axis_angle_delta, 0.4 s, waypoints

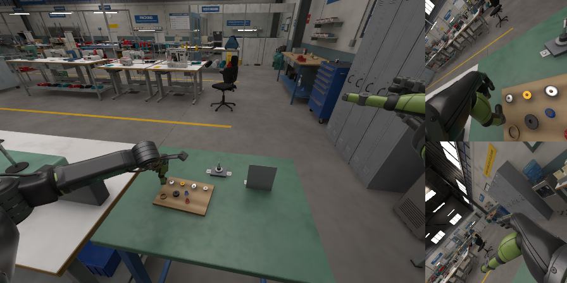R 478 -186 448, 84 55 2, 54 -83 11, 96, tips 15 -12 123, 21 106 124, 4 106 125, -13 107 122, -28 104 102. L 546 326 49, 2 2 -100, -94 -34 -3, 22, tips 17 -21 106, 17 -73 108, 6 -44 75, -10 -40 67, -22 -39 59. Base. Camera 109 23 538, 81 21 -54, 25 -97 0

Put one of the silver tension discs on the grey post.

right position: 0.0 0.0 0.0
left position: -0.1 0.1 -0.5; rotation: 0.98 0.19 -0.02 0.5; gripper: 2.3; thumb: 0.0 0.0 0.0; index: 0.0 0.0 -0.1; middle: 0.0 0.0 0.0; ring: 0.0 0.0 -0.1; little: 0.0 0.0 0.0
base: 0.0 0.0 0.0
